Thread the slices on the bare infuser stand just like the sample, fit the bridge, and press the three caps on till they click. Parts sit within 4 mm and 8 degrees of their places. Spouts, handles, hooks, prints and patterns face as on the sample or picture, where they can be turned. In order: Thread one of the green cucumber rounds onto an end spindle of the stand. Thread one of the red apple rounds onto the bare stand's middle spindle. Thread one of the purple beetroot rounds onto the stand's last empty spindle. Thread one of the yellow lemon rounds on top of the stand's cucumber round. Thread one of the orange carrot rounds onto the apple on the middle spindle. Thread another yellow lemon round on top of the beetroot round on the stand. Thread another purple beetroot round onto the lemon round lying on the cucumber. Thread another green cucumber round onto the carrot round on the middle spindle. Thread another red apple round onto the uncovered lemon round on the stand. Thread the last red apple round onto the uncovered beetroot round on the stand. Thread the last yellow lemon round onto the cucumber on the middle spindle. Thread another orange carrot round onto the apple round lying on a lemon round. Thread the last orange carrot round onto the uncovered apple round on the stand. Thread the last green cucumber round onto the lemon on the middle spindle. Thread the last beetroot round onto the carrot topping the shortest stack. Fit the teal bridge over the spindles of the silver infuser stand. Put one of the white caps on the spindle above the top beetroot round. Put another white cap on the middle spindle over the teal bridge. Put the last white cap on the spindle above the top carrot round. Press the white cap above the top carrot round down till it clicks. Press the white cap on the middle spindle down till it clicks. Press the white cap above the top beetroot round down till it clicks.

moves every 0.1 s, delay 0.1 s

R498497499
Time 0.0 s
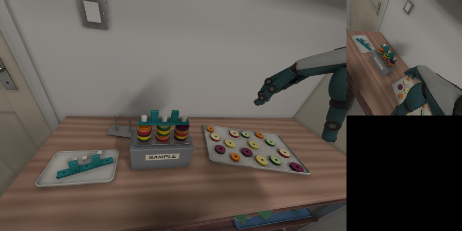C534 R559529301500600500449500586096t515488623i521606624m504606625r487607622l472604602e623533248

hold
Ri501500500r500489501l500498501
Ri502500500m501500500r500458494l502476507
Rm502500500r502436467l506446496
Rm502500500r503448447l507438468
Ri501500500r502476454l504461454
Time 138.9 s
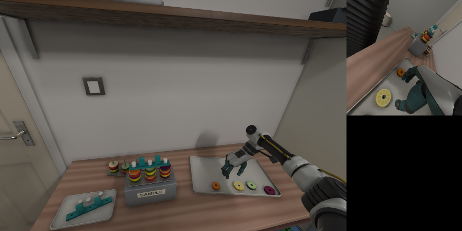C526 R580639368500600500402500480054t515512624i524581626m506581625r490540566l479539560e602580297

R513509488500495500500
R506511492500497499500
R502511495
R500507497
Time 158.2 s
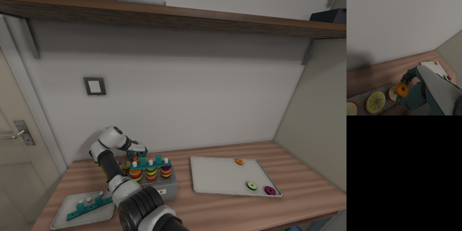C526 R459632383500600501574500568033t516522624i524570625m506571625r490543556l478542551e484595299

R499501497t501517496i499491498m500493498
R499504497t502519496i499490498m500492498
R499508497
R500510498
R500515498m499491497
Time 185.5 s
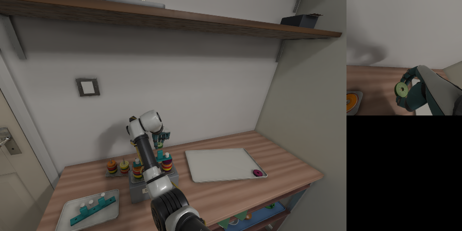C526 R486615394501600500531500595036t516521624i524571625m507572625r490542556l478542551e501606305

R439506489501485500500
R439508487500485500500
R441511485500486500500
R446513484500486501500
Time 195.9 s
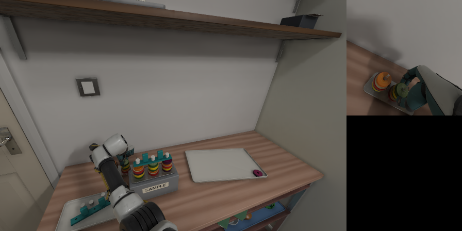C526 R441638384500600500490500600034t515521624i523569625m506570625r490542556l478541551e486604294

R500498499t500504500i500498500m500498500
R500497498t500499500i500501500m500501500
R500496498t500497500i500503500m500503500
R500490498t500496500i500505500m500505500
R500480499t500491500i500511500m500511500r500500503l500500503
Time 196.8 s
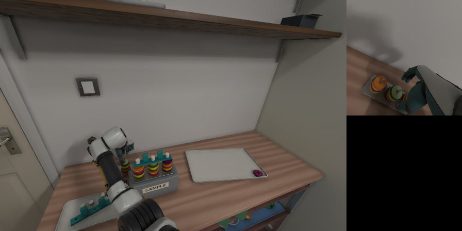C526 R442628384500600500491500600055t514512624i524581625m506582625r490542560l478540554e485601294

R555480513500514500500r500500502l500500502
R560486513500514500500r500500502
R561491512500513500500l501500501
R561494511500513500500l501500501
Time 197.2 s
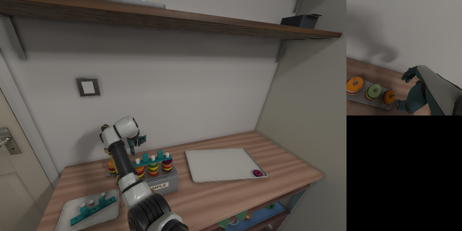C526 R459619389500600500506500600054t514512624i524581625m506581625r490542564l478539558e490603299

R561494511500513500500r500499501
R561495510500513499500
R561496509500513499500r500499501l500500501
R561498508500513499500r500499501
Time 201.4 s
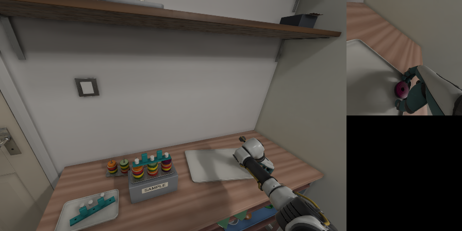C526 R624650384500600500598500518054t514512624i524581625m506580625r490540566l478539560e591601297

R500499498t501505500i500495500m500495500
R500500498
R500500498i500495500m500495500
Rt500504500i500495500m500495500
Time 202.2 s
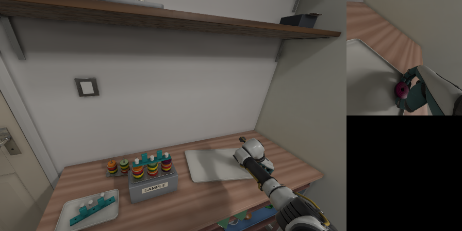C526 R624650384500600500598500518043t515516625i524573626m506574626r490540566l478539560e591601297

R490470502501498500500t501511499i499498500m500495499r500500498l501500498
R478465505500496500500t501515498i499497499m500493499r500500497
R462467509500494500500t501513498i499495499m500494499l501500497
R448474512500492500500i499493499m500493498r500500497
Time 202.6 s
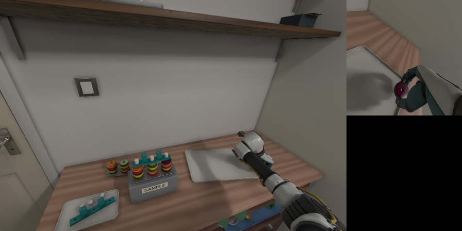C526 R619640385500600500598500521040t515518624i524573626m506574626r490540564l479539558e593598297

R440481513500491501500r500500497l501500498
R439482513500490500500l500500498
R439482511500490500500t500512498r500500497l500500498
R439482510500489500500
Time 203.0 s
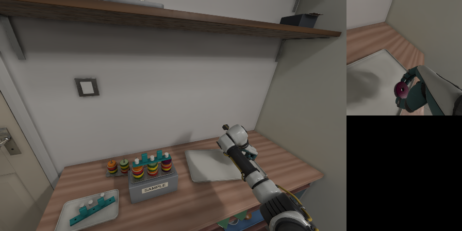C526 R600634390500600500595500530040t515518624i523573626m506573625r490540561l479540556e583604302

R439482508500490500500r500501497l500501498
R439481507500490500500
R439481505500491500500
R439481504500491501500r500501498l500501498
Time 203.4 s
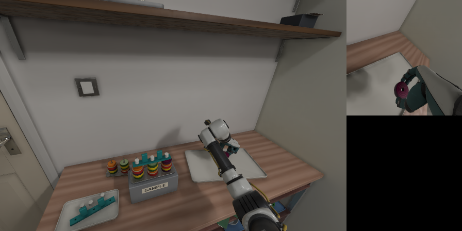C526 R574627394501600500590500544040t515518624i523573626m506573625r490541558l478541553e566610308

R439481503500491501500
R439481502500491500500
R439482501500492500500r500501499
R439484499500493500500
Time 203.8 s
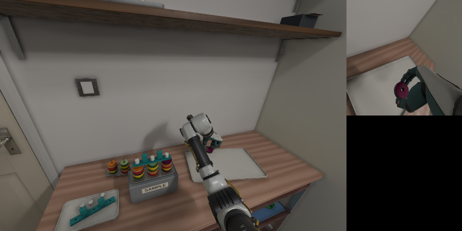C526 R554621395500600500585500553040t515518624i523573626m506573625r490541556l478541551e547611312

R439485499500494500500
R439486498500494500500
R437488497500494500500
R437490496500494500500
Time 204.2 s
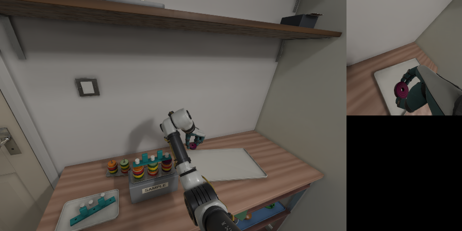C526 R528615395500600500579500561040t515518624i523573626m506573625r490542556l478541551e527609314

R437493495501494500500
R437495495501494501500
R437498494500495501500
R437501493500495500500
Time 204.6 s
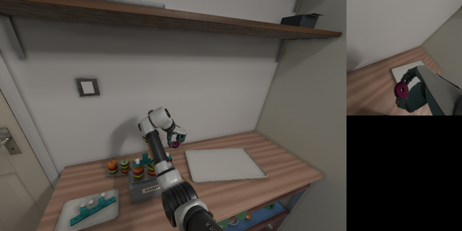C526 R505614394500600500574500567040t515518624i523573626m506573625r490542556l478541551e510605311

R437504492500495500500
R438507491501495500500
R440510490501495501500
R441514489500494501500
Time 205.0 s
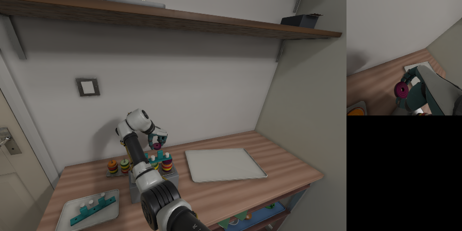C526 R484615392500600500570500571040t515518624i523573626m506573625r490542556l478541551e496599307

R446516488500494500500
R453517488500495500500
R466515489
R478511491500498501500
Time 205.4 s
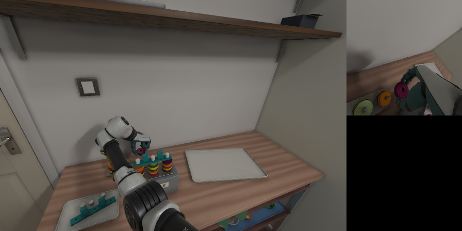C526 R461623388500600500565500576040t515518624i523573626m506573625r490542556l478541551e487594302

R489506494
hold
hold
hold
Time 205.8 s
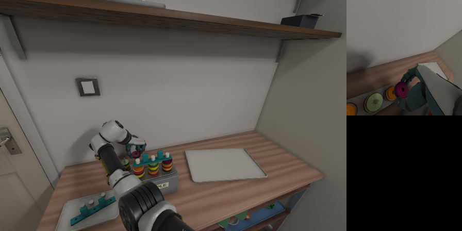C526 R457625386500600500564500577040t515518624i523573626m506573625r490542556l478541551e484593300

R500504499
R501509500
R501514500
R500514499
R500509498
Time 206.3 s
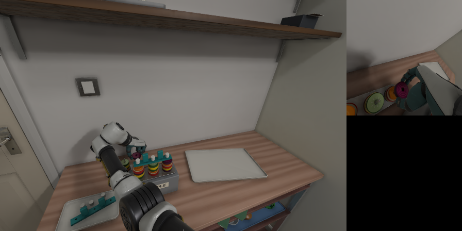C526 R457629387500600500564500577040t515518624i523573626m506573625r490542556l478541551e485594300

R500503498
R500498499501500500500
hold
hold
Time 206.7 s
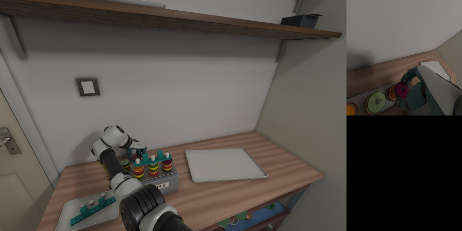C526 R457632386500600500564500577040t515518624i523573626m506573625r490542556l478541551e485595300

R500501498t501518497i500491498m499491497r499501500
R500505498t501519496i500490498m499490497
R500511498t501520496
R500514499
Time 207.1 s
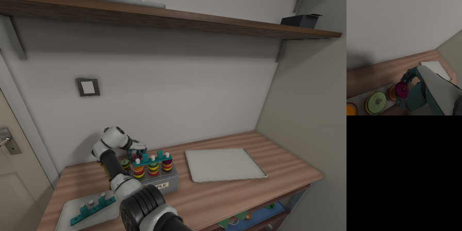C526 R457633386500600500564500577039t515518624i524572625m506572625r490543556l478541551e485595300

R500516499
R500517498t502520496
R500513498
hold
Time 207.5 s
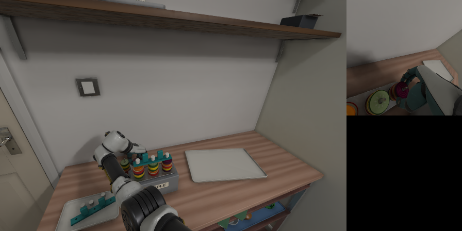C526 R457638387500600500564500577039t514518624i524572625m505572625r489543556l478541551e485596300

hold
R500501499t502515498i499493499m500493499
R500498499t501505500i500498500m500498500
R500497498t500499500i500501500m500501500
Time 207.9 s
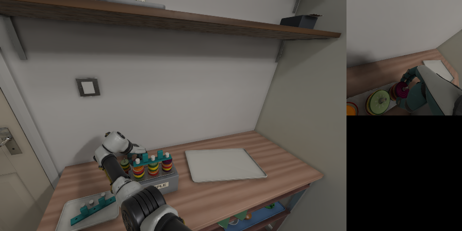C526 R457639387500600501564500577039t514518624i524572626m505572625r489543556l478541551e485596300

R500497498t500497500i500503500m500503500
R500491498t500496500i500505500m500505500
R500482498
R499468498t500499500i500504500r500499502l500500501
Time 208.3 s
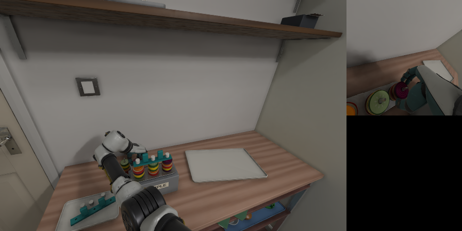C526 R458638386500600500564500577045t514515625i525575626m505575625r489543556l478541551e486596299

R500458498
R501451499500498500500t501501500i499501500m501501500r500498506l501498505
R504451500500494500500r500499504l501499503
R507458500500488500500l501498505
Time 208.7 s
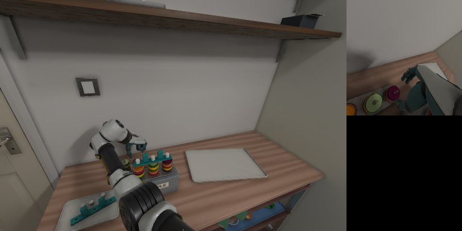C526 R458625386500600500563500577049t514514625i524579626m505578625r490541559l478541553e484593300

R511469500500484499500r500500502l501499504
R513479500500481499500
R513485501500481500500r500500502
R511493501500483500500r500500502l500500501
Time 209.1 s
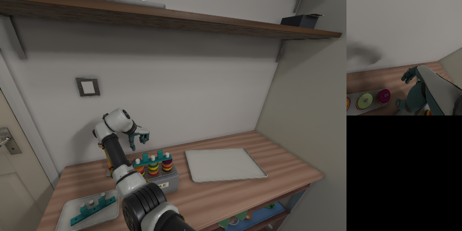C526 R462611387500600500545500590049t515514625i524579626m506578625r490541563l479539559e486595301

R508499500500487500500r500500502
R505501500500492500500r500500502
hold
hold
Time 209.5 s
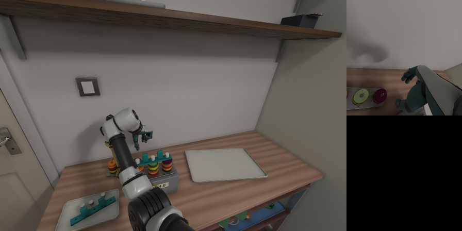C526 R465611388500600500530500595049t515514625i524579626m506578625r490541565l478539559e489599301

R499498498
hold
B499501504
B496505516
B492511533
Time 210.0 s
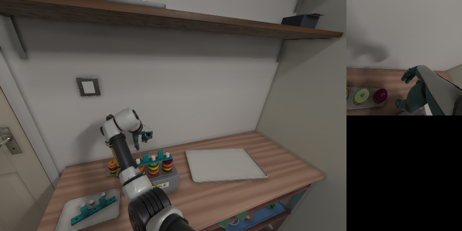C526 R465611388500600500530500595049t515514625i524579626m506578625r490541566l478539559e489599301

B487517550
B484520562
B482522569
B482522571
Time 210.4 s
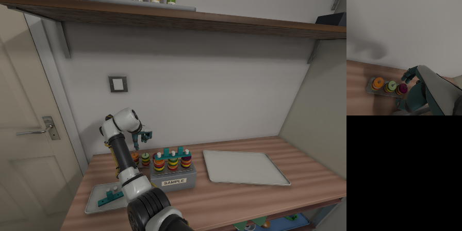C526 R464611387500600500530500595049t515514625i524579626m506578625r490541566l478539559e492599302

B483521567
B485519559
B488515545
B493509528
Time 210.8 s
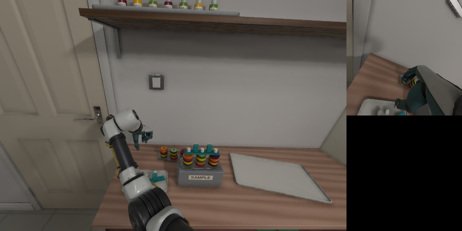C526 R465611388500600500530500595049t515514625i524579626m506578625r490541566l478539559e491599302

R501499500
hold
hold
hold
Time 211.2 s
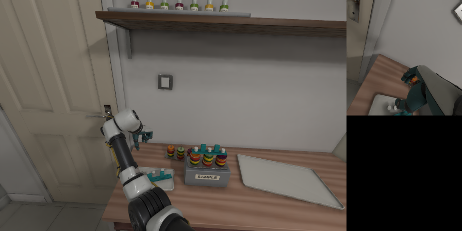C526 R465611388500600500530500595049t515514625i524579626m506578625r490541566l478539559e489599301

hold
hold
hold
hold
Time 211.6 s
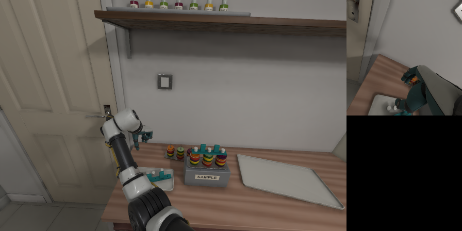C526 R465611388500600500530500595049t515514625i524579626m506578625r490541566l478539559e489599301

hold
hold
hold
R506501494500495500500
R514504490500490500500
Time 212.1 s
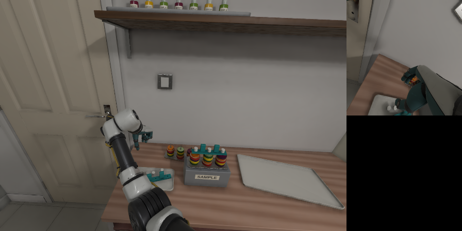C526 R465611388500600500530500595049t515514625i524579626m506578625r490541566l478539559e489599301

R523509485500485500500
R528511483500482500500
R530515481500480500500
R530517480500479500500
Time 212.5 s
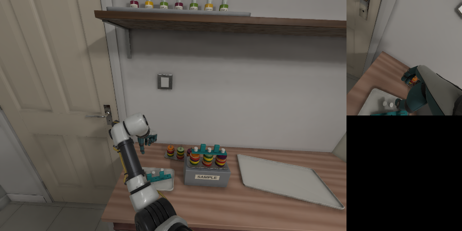C526 R470614384500600500517500599049t515514625i524579626m506578625r490541566l478539559e495609298

R530521480500479500500
R530524481500479500500
R527530483500482500500
R522533486500485500500
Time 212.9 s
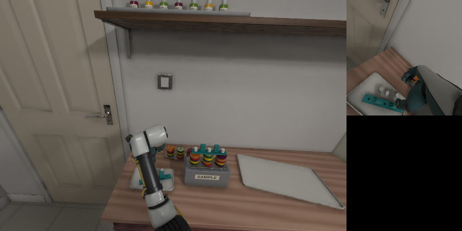C526 R482621377500600500489500599049t515514625i524579626m506578625r490541566l478539559e507622293

R513530491500491500500
R506522495
R500511498500499500500
R500504498
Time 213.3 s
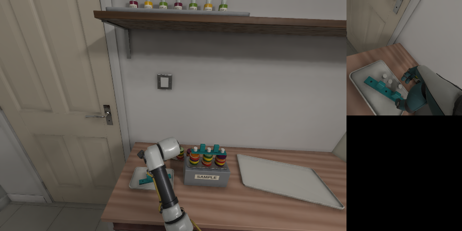C526 R489633373500600500472500596049t515514625i524579626m506578625r490541566l478539559e518630288

hold
hold
hold
hold
